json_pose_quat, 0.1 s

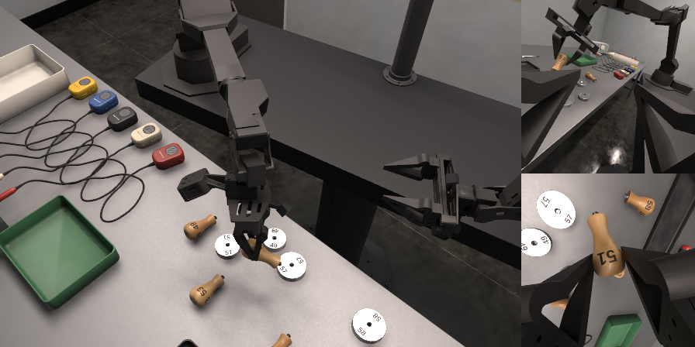R 489 -18 119, 33 22 -92, 81 43 40, 33. L 285 131 176, 35 -94 0, -94 -35 1, 66. Camera 796 194 756, -54 -35 -76, -53 85 -1
{"right": {"position": [0.489, -0.018, 0.119], "rotation": [0.086, 0.500, 0.842, 0.184], "gripper": 0.033}, "left": {"position": [0.285, 0.131, 0.176], "rotation": [0.406, 0.581, -0.401, 0.581], "gripper": 0.066}}

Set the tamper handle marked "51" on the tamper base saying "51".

{"right": {"position": [0.482, -0.033, 0.139], "rotation": [0.185, 0.426, 0.872, 0.157], "gripper": 0.023}}
